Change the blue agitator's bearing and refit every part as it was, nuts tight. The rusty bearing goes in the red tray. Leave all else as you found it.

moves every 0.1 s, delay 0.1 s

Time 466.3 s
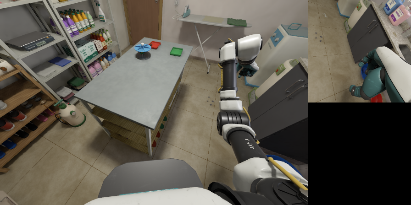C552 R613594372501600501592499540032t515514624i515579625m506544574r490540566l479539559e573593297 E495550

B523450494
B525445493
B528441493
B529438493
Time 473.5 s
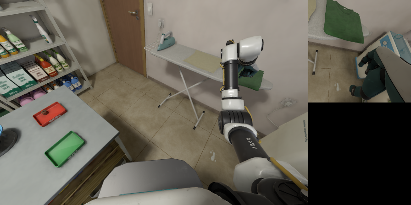C552 R617596374500600500592500540032t515514624i515579625m506544574r490541566l479539559e577591297 E495550

B542473508
B539475507
B538477508
B538477509
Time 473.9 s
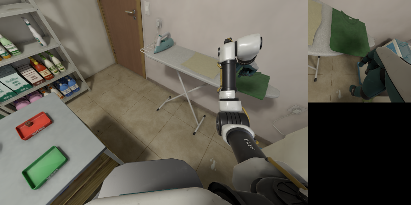C552 R612593371501600501591499540032t515514624i515579625m506544574r490541566l479539559e574593296 E495550

B538477509
B537478508
B535479507
B533480507
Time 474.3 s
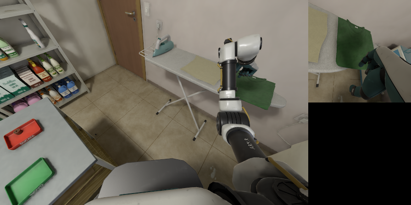C552 R612594371500600500592500540032t515514624i515579625m506544574r490541566l479539559e572593295 E495550

B531481506
B530482506
B528483506
B526483506
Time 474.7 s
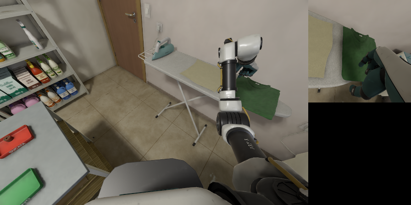C552 R612594371500600501592499540032t515514624i515579625m506544574r490541566l479539559e573593296 E495550

B523484506
B521485505
B520487503
B519488503
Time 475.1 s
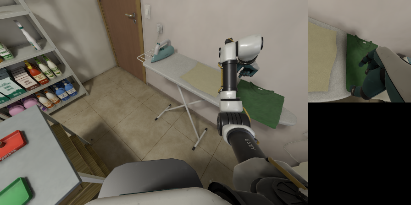C552 R612594370500600500592499540032t515514624i515579625m506544574r490541566l479539559e573593295 E495550

B519489505
B518490505
B515491503
B510493501
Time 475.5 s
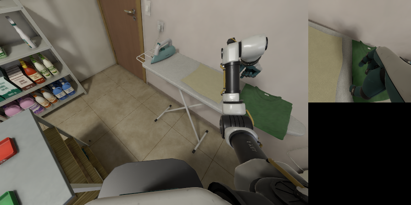C554 R613595363501600499591500541032t515514624i515579625m506544574r490541566l479539559e577594282 E495550

B505496500
R498488491 B502498500
R495487498 B501500499
hold
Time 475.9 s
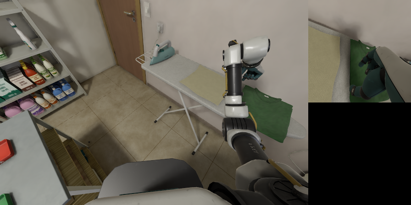C553 R613595361500600498592501540032t515514624i515579625m506544574r490541566l479539559e579595284 E495550

R498494502503500500500 B501501502
R500497499502501500500 B504498508
B509495515
B514493522
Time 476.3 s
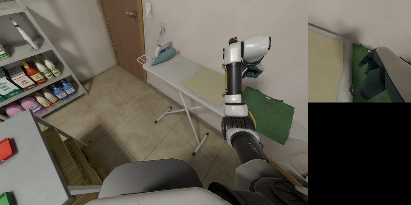C553 R613592364501600501592499540032t515514624i515579625m506544574r490541566l479539559e579595286 E495550

R501506504 B519490529
B524488535
R496506513498500500500 B529485542
B535481552
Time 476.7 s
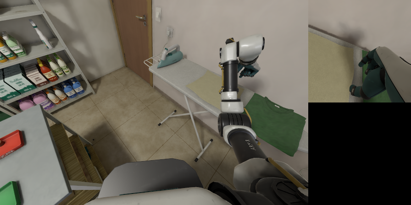C552 R612594370500600501592499540032t515514624i515579625m506544574r490541566l479539559e575594294 E495550

R500499494 B539477558
B539477558
B538479558
R497501505 B540481561
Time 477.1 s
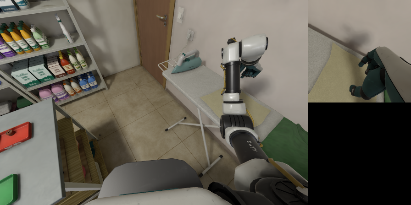C552 R613592368500600502592499540032t515514624i515579625m506544574r490541566l479539559e576594292 E495550

B546481566
B549480569
R499501506 B549479570
B548478569
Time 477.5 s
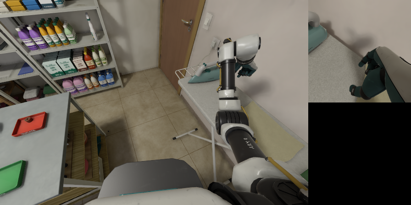C552 R612595372500600500592500540032t515514624i515579625m506544574r490541566l479539559e573592293 E495550

B547478569
B546478568
B546478567
B545479566
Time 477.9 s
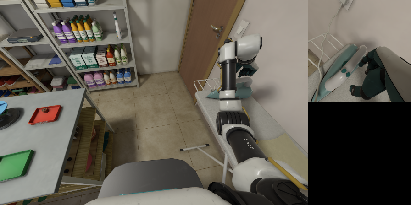C552 R612594371500600501592499540032t515514624i515579625m506544574r490541566l479539559e573593294 E495550

B543480563
B540481559
B537482555
B533483550
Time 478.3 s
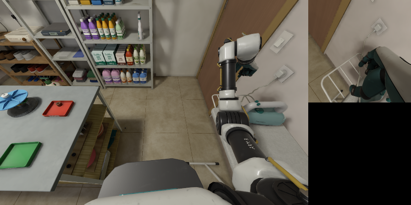C552 R612594371500600500592500540032t515514624i515579625m506544574r490541566l479539559e573593294 E495550

B530484546
B527486540
B523489533
B518491527
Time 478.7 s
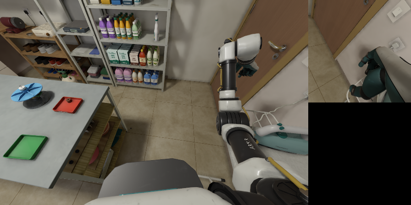C552 R612594371500600500592500540032t515514624i515579625m506544574r490541566l479539559e573593295 E495550

B513493521
B509495514
B505497507
B503498503
